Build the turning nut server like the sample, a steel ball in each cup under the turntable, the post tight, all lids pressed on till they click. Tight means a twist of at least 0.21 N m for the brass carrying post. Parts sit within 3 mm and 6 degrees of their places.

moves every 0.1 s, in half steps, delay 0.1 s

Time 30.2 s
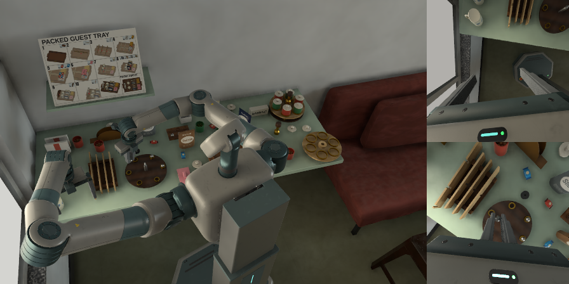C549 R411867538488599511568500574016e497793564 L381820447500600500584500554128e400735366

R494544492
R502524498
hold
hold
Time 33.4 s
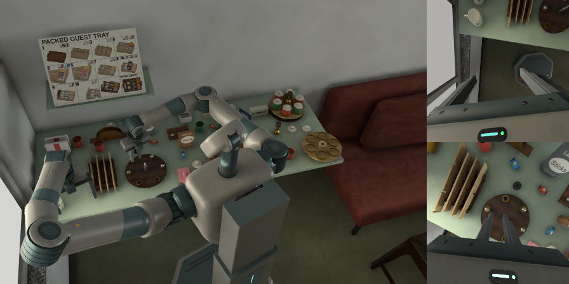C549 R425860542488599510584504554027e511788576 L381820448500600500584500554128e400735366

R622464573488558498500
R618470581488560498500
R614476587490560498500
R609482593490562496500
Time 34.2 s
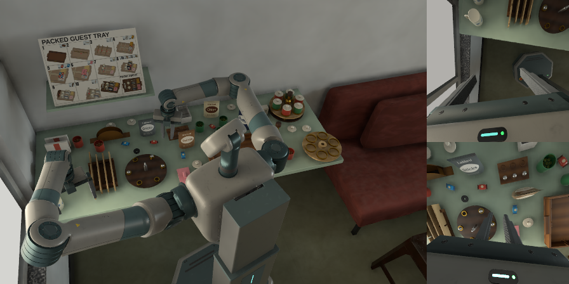C549 R461852571495600505599506487030e548787593 L381820448500600500584500554128e399736366

R571500622492560496500
R561512624494560496500
R553528622496558496500
R541558606498550496500
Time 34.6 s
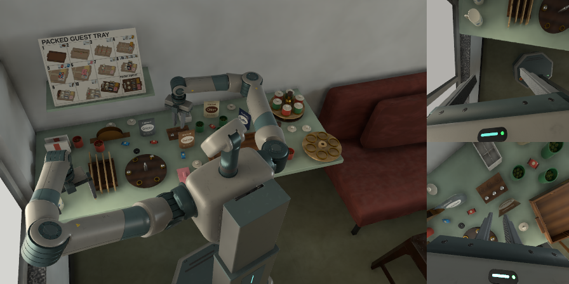C549 R472853592498600501588503453030e560788595 L381820448500600500584500554128e399736366

R530584588498540496500
R520604558500526498500
R512604536500516500500
R506582514
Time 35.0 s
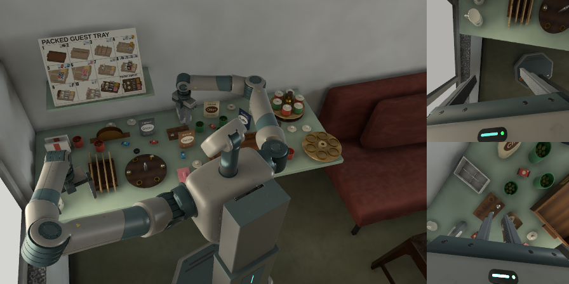C549 R477864605500600499576499435030e561794595 L381820448500600500584500554128e400736366

R504554504
R502528500
R502512500502500500500
R500504500
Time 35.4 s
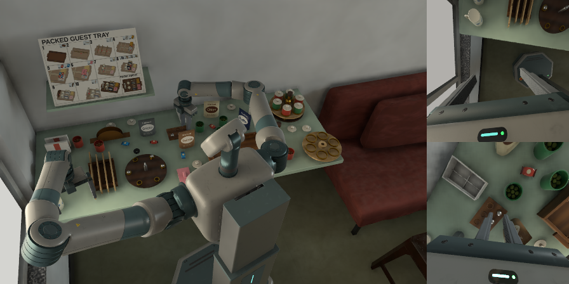C549 R478876607500600499574500433030e562800595 L381820448500600500584500554128e400736366

hold
hold
R502498498
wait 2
R506514494
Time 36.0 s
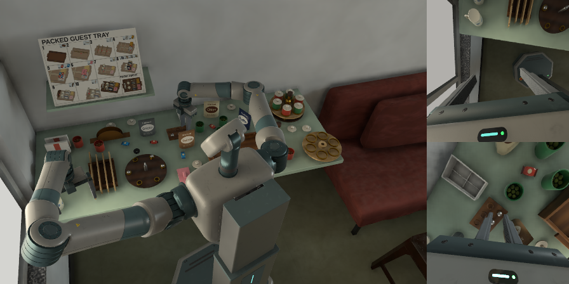C549 R477877607500600500574500433030e561801594 L381820448500600500584500554128e399736366

R510530490
R510544490
R508544494
R504534498
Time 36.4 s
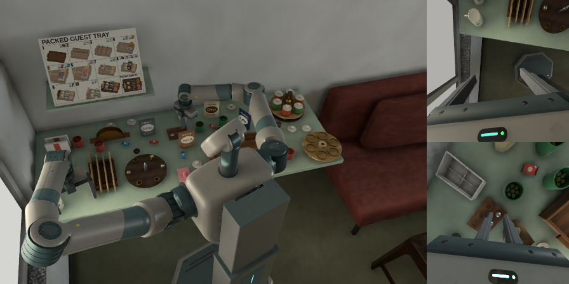C549 R478881606500600500574500433030e562803594 L381820448500600500584500554128e399736366

R502520500
hold
hold
hold
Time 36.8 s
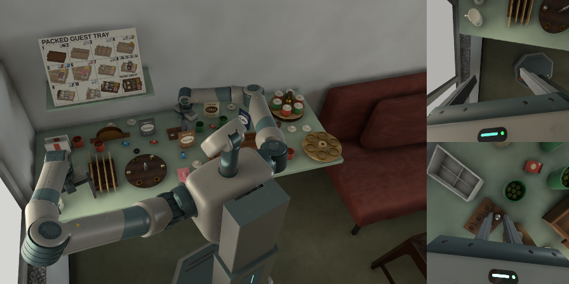C549 R478885606500600500574500433030e562805594 L381820448500600500584500554128e399736366

R502498498500500500483
hold
hold
hold
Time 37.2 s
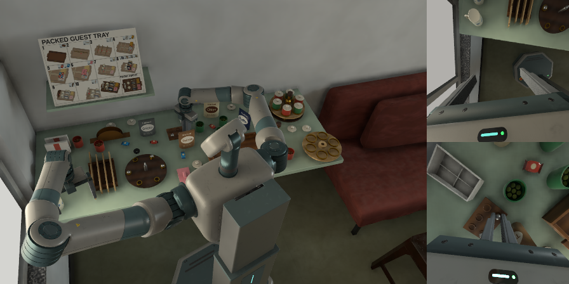C549 R478885605500600500574500433017e562805594 L381820448500600500584500554128e399736366

R504498500
R504498500500500502495
hold
hold
R502498500500500500500
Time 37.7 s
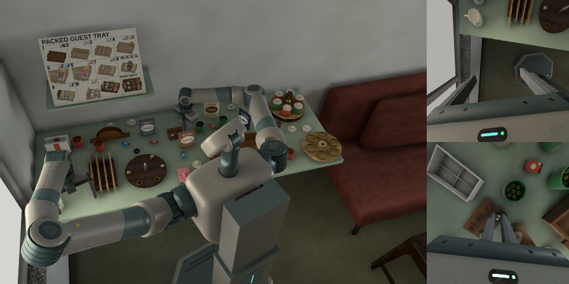C549 R478885605500600500574500433016e562806594 L381820448500600500584500554128e399736366

hold
R502494500
R502476498
R502452498
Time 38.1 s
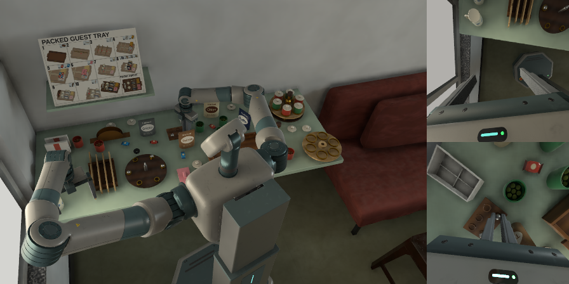C549 R478885606500600500574500433016e562805594 L381820448500600500584500554128e399736366

R500418494
R498390488
R492372474
R488372458500498500500e484428502 Le496500504
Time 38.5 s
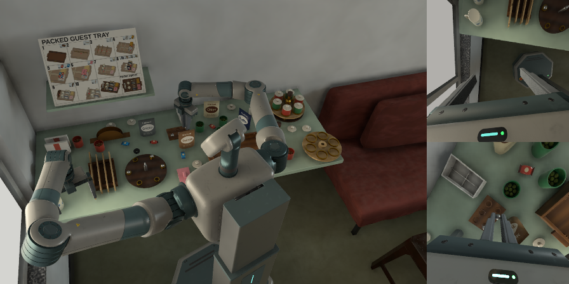C549 R478871604499600500574501433016e563800595 L381820448500600500584500554128e399736366

R478390434
R470414412500496498500
R461448390498494498500
R455476376498494500500
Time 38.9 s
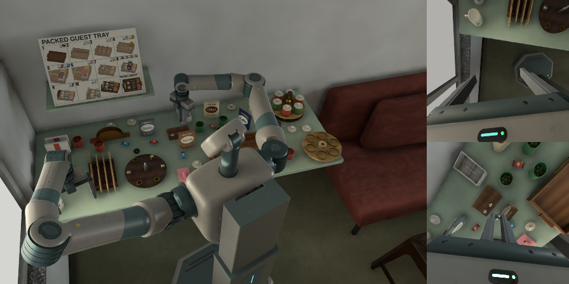C549 R473854593500600501575501434016e560789595 L381820448500600500584500554128e399736366

R451494370498494500500
R451502368498494500500
R451506368498494500500
R451510368500494500500
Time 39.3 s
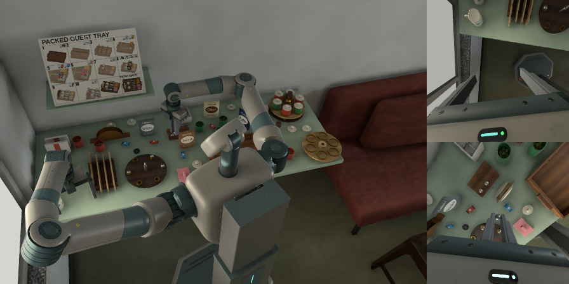C549 R465853572500600500577500437016e549788593 L381820448500600500584500554128e399736366

R451516368500494502500
R451520368500494502500
R453528370498494502500
R455536372498494500500
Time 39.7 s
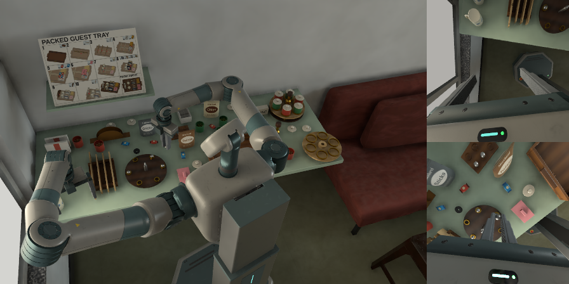C549 R456855550500600501579500439016e534789588 L381820448500600500584500554128e399735366

R457552380498494500500
R459566390500494500500
R470580414
R480586442500496502500
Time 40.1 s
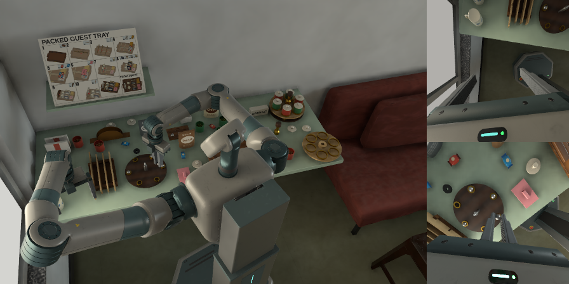C549 R448865530501600500582499442016e518794581 L381820448500600500584500554128e399735366

R492572470
R498550488
R502526498
R502512500
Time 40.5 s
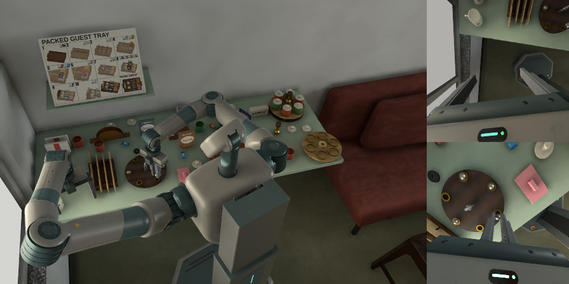C549 R446876525500600500582500443016e513803576 L381820448500600500584500554128e399735366

hold
hold
hold
R502512500
R500526500
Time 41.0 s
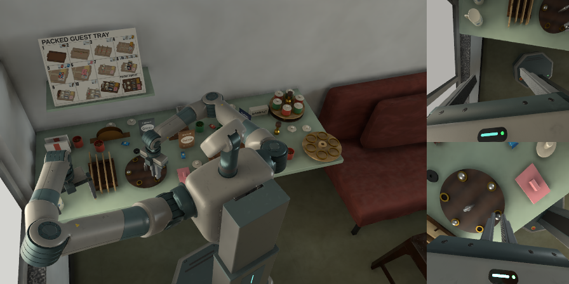C549 R446878525500600500582500443016e513804576 L381820448500600500584500554128e399735366

R500534500
R500530500
R502520500
R504512500
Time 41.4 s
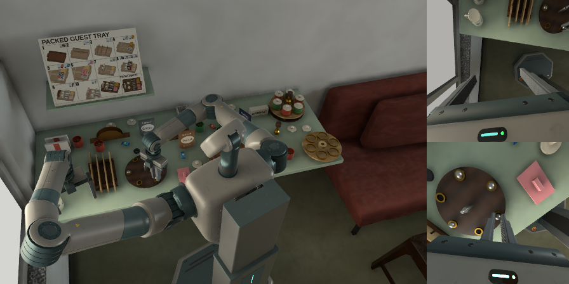C549 R445882525500600500582500443016e513807576 L381820448500600500584500554128e399735366

hold
R502500500500500500515
R502500500500500500511
hold
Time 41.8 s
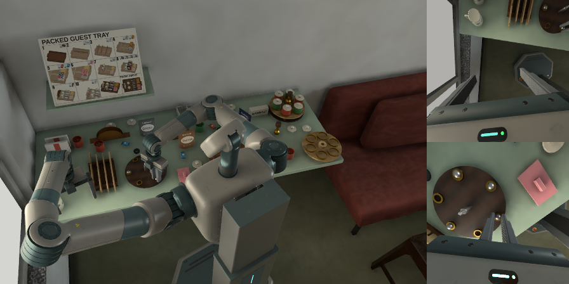C549 R445884525500600500582500443031e513808576 L381820448500600500584500554128e399735366

hold
hold
hold
R502474500
R504450502e502464508
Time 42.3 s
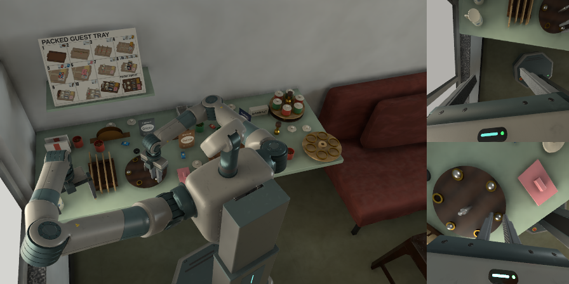C549 R445884525500600500582500443027e513808576 L381820448500600500584500554128e399735366

R512416516500502500500
R526398534
R540394562500504500500
R550404584500504500503
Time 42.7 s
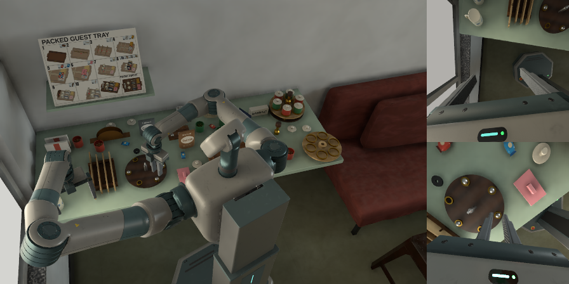C549 R447871529500600500582500442027e515800578 L381820447500600500584500554128e399735366

R559424604500506500500
R561442616500506500500
R557456624500506500500
R555468630500506498500
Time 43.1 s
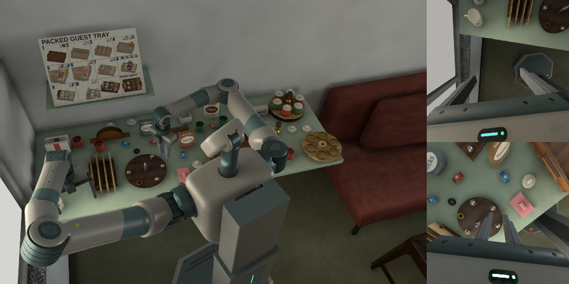C549 R457859546499600500580501440030e529791586 L381820448500600500584500554128e399735366

R547474634500506498500
R543482636500508500500
R537488640500508500500
R531494642
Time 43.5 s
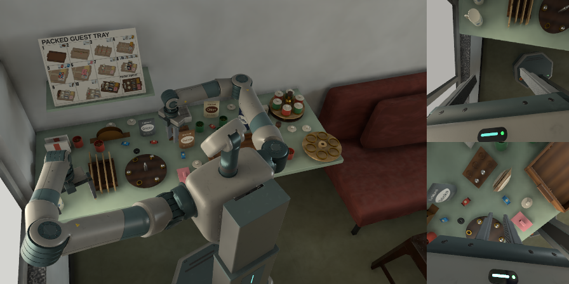C549 R464855568500600499577500437030e545789592 L381820448500600500584500554128e399735366

R523502642502506500500
R517514638502506500500
R511540620502506500500
R509570598502506500500
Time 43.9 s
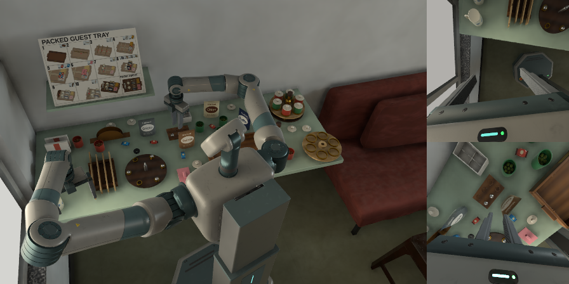C549 R468855592500600499575500434030e553789594 L381820448500600500584500554128e399735366

R504594562
R502604534
R500586510
R502558502
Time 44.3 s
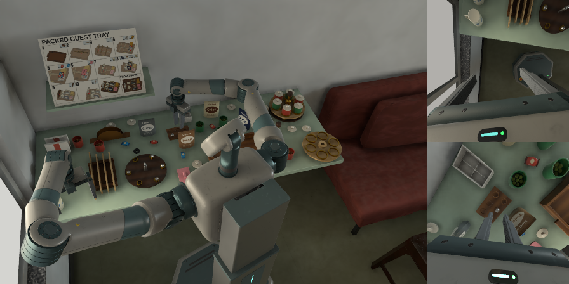C549 R469871603500600499574499432030e554797594 L381820448500600500584500554128e399736366

R502530498
R502514498
hold
hold
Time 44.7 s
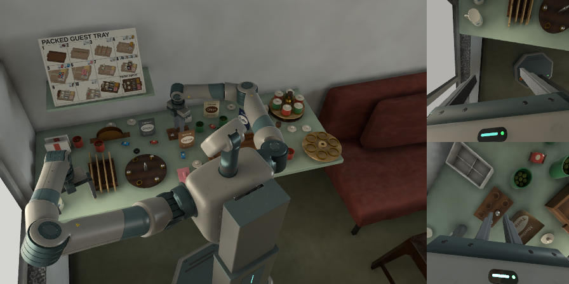C549 R469876603500600500574500432030e553801593 L381820448500600500584500554128e399735366

hold
R502516500
R500532498
R500546498
R500544500
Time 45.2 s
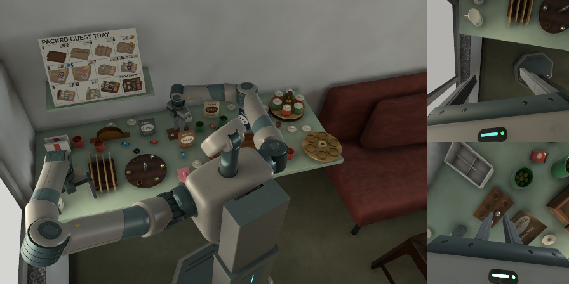C549 R469880602500600500574500432030e553803593 L381820448500600500584500554128e399735366

R502532500
R502518500
hold
hold
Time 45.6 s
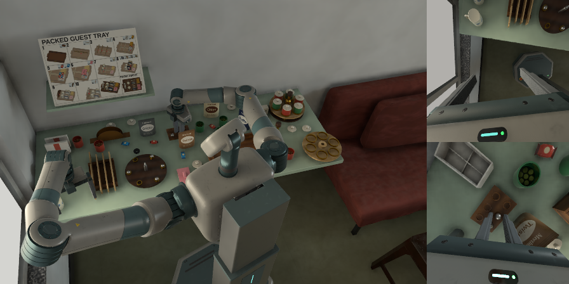C549 R468885603500600500574500432030e552806592 L381820448500600500584500554128e399735366

hold
R502498498500500500483
hold
hold
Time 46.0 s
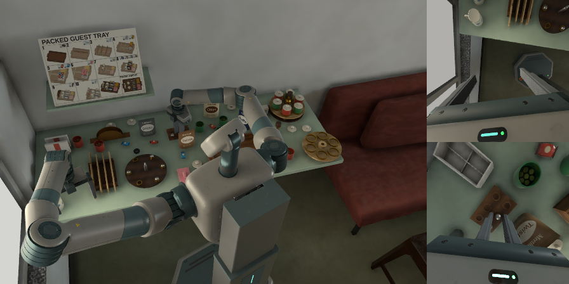C549 R468886602500600500574500432017e552806592 L381820448500600500584500554128e399735366

hold
hold
R502498500500500500495
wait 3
R504476500
R504450500
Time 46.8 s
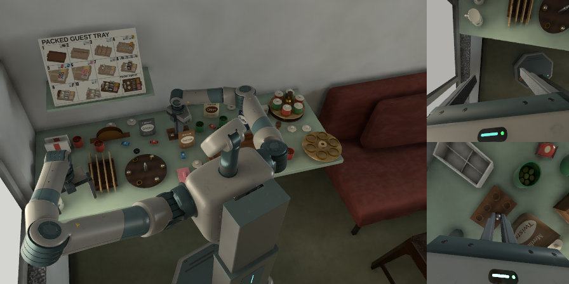C549 R468886602500600500574500432016e552806592 L381820448500600500584500554128e399735366

R502414498e502450506
R502388494
R504370482
R504372462500498500500
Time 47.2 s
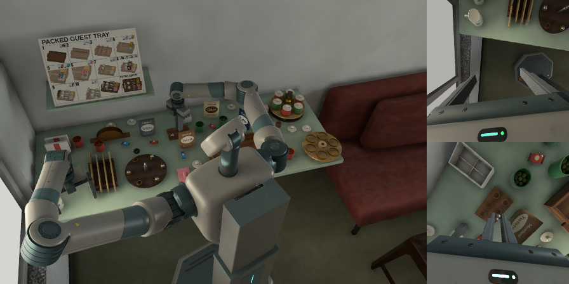C549 R468871602500600500574500432016e553799593 L381820448500600500584500554128e399735366

R504392430
R501418402500496500500
R495450378498496498500
R487474366498494500500
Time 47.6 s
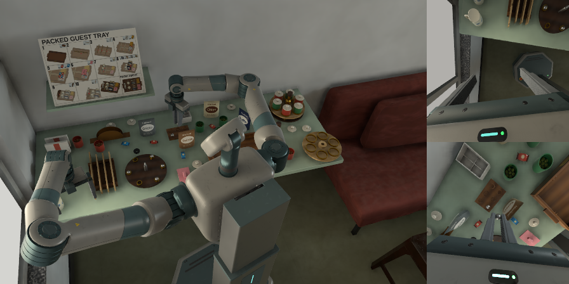C549 R468854590499600501575501434016e554789594 L381820448500600500584500554128e399735366

R479494360498494498500
R471500360498494500500
R461504362498494500500e424498478
R451506366498494500500
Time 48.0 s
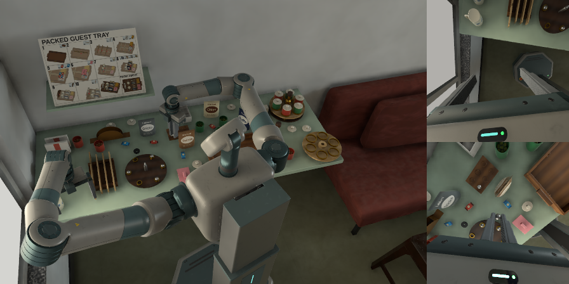C549 R464853567500600501577500436016e547788592 L381820448500600500584500554128e399735366

R441508372498494500500
R433512376500494500500
R425516382
R417520388500494502500
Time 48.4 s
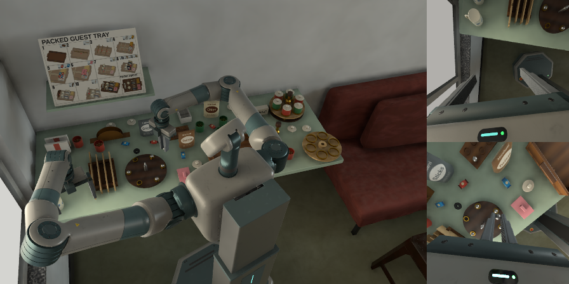C549 R453854546501600500579500439016e530788587 L381820448500600500584500554128e399735366

R411526396
R407534403498494502500
R406548413
R410562424500494502500
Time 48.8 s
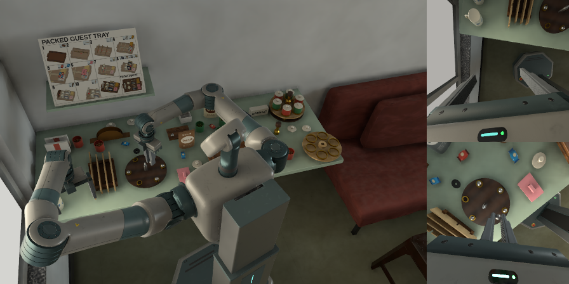C549 R438859529501600500581499441016e511791576 L381820448500600500584500554128e399735366

R428578442
R450586462
R474572482
R490550494
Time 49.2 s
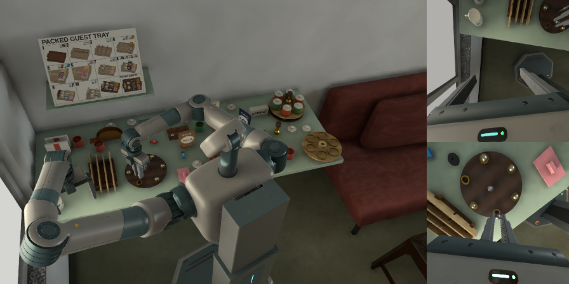C549 R425874519501600500582499443016e497800564 L381820448500600500584500554128e399735366

R500526500
R502512500
hold
hold
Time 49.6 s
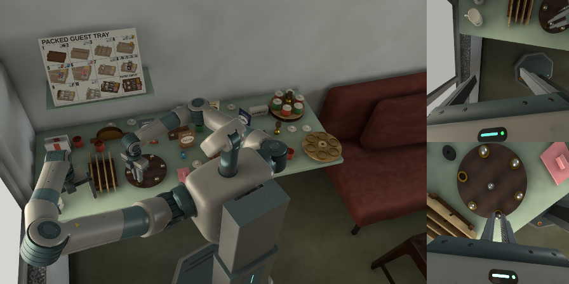C549 R425878519500600500582500443016e497802563 L381820448500600500584500554128e399735366

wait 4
R504498500
hold
hold
R504512500
R506526502
R506534502
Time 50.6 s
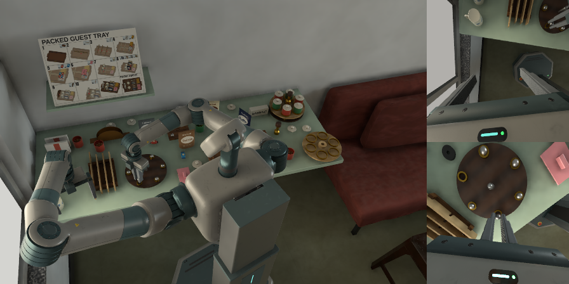C549 R425878519500600500582500443016e497802563 L381820448500600500584500554128e399735366

R504530502
R502520500
R502510500
hold
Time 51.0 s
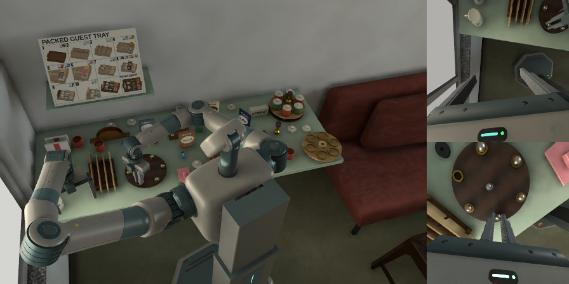C549 R425884520500600500582500443016e497806563 L381820448500600500584500554128e399735366

R504502500500500500514
R504502502500500500511
hold
hold
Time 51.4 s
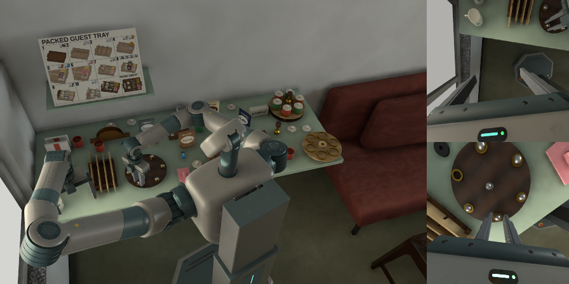C549 R425884520500600500582500443030e498806563 L381820448500600500584500554128e399735366

hold
hold
hold
R502476500
R504450502500498500500
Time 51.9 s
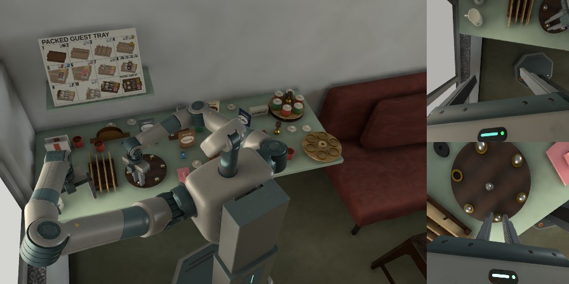C549 R425884520500600500582500443027e498806563 L381820448500600500584500554128e399735366

R510418518502488502500
R520402540502476502500
R534406572504460504500
R545420600504448504503
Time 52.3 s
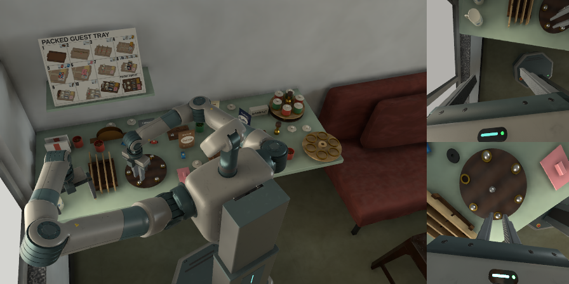C549 R426874522499600501585501448027e499799566 L381820447500600500584500554128e399735366

R551444618506436504500
R553462628506430504500
R555478632508428502500
R555488634508428502500
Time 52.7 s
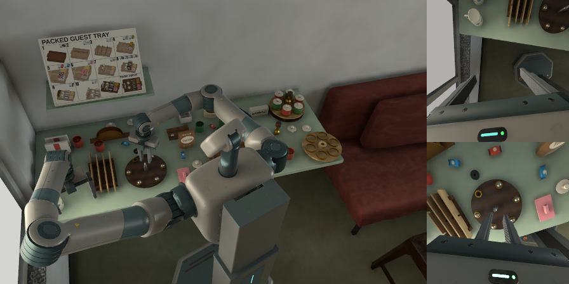C549 R435862543495600503599505484030e517791580 L381820448500600500584500554128e399735366

R555494634510426502500
R555496634510426502500
R555498634512426502500
R555498632512428502500
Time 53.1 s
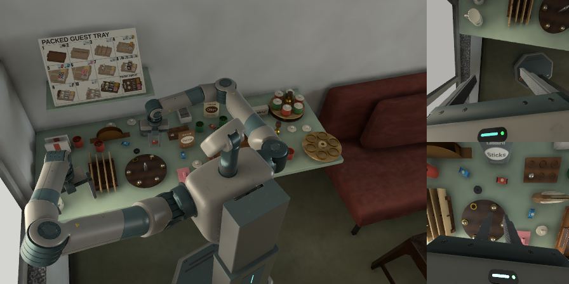C549 R443861563492600505597506522030e529790586 L381820448500600500584500554128e399735366

R553504630514428502500
R551512628514430502500
R547522616514436500500
R541530600512444500500
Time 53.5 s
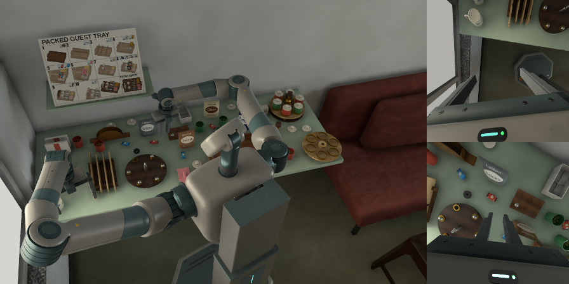C549 R451862585488599508580505560030e544790592 L381820448500600500584500554128e399735366

R530548574510456500500
R522562552506470500500
R514560528504482500500
R508544512
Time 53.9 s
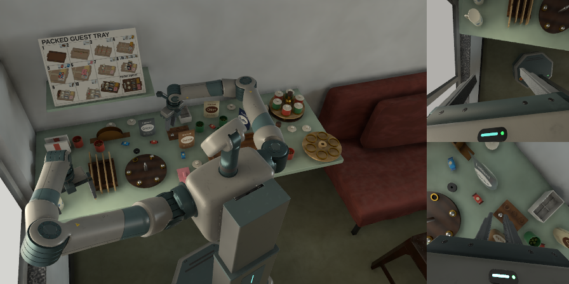C549 R457871600486599509559501581030e552796593 L381820448500600500584500554128e399735366

R502524502
R502512500
R502504500
hold
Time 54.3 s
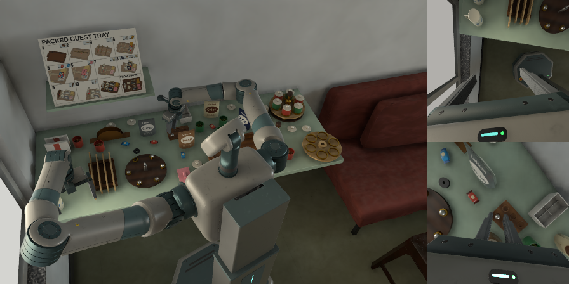C549 R458876601486599510557500582030e552797593 L381820448500600500584500554128e399735366

hold
hold
R504516498
R504534498
R504548498
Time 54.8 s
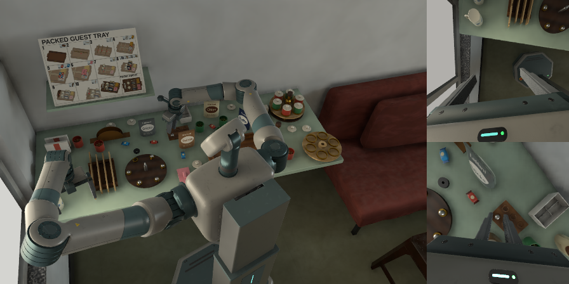C549 R458876601486598510557500582030e552798593 L381820448500600500584500554128e399735366

R504546500
R504532500
R502518500
hold
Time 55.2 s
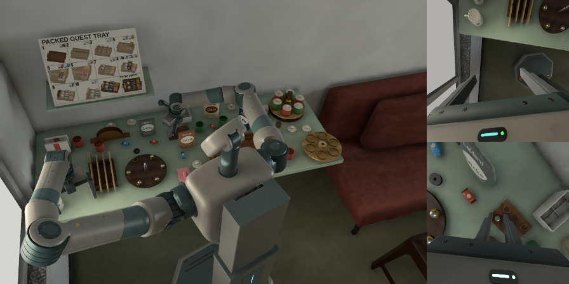C549 R458885601486599510557500582030e552802593 L381820448500600500584500554128e399735366

hold
hold
R502498500500500500483
hold
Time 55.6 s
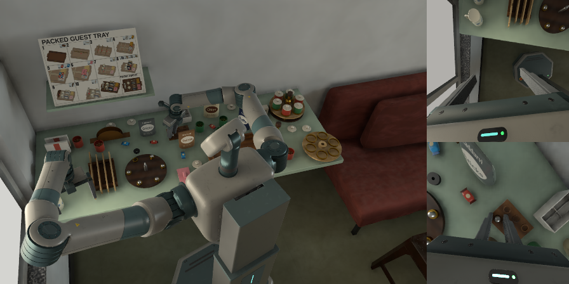C549 R458885601486598510557500582030e551803593 L381820448500600500584500554128e399735366

hold
hold
hold
R502498498500500500495
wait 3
R502476498
R502452494
